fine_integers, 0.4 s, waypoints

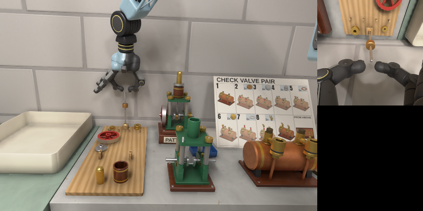R 667 700 188, 25 14 -96, -35 93 5, 17, tips 0 -21 158, 30 118 163, 0 19 160, -30 122 159. Base. Camera -63 310 376, 91 29 -29, 32 -95 4
66750,69963,18818,-5069,28224,1427,1665,0,-2103,15792,3034,11796,16280,0,1892,16023,-3034,12234,15915,0,0,0

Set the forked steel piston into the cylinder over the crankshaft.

66512,70246,16790,-5058,28212,1430,340,0,-1450,15792,3034,12437,15649,0,1115,16029,-3034,12435,15713,16,0,0
